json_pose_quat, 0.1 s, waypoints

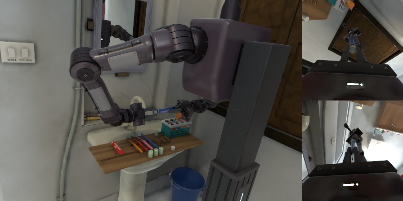R 322 -34 236, 13 99 -3, -95 11 -29, 8. L 330 73 236, -8 -100 2, 52 -3 86, 21. Base. Camera -432 693 623, 75 -58 -31, -58 -81 11
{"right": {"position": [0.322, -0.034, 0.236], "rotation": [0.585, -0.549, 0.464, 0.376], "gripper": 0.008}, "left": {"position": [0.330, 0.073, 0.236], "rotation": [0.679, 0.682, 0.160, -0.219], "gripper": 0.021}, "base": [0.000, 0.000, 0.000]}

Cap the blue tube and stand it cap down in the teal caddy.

{"right": {"position": [0.323, -0.032, 0.237], "rotation": [0.426, -0.381, 0.615, 0.543], "gripper": 0.006}, "left": {"position": [0.329, 0.072, 0.234], "rotation": [0.714, 0.697, -0.063, 0.009], "gripper": 0.000}}
